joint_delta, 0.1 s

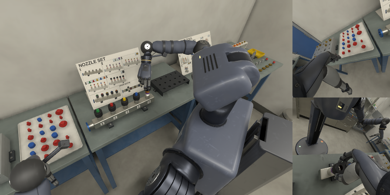R joints 105 59 -102 97 134 -85 -82, 445 -240 158, -1 -1 -100, -47 88 0, 33, tips 15 22 124, 24 70 125, 6 70 125, -10 42 56, -22 42 51. L joints 23 65 4 121 63 -93 26, 471 389 168, 0 0 -100, -100 0 0, 96, tips 15 12 123, 21 -106 124, 4 -106 125, -13 -107 122, -28 -104 102. Torso joints 645. Base. Camera 56 360 761, 39 -60 -70, -83 -56 1

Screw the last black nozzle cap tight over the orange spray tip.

R481502498506488517492485t501520495i499489497m500490497r500500500l501500500 B500500500
